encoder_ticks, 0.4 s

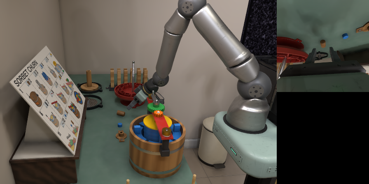R joints 24 38 -17 128 -29 -30 26, 463 -317 75, 56 -31 -76, 49 87 0, 46. Torso joints 534. Base. Camera 596 734 632, -14 -90 -41, -99 14 3
2326,2484,1852,3509,1721,1710,2338,46,534,0,0,2048

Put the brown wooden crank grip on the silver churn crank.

2329,2503,1856,3491,1718,1712,2341,46,534,0,0,2048
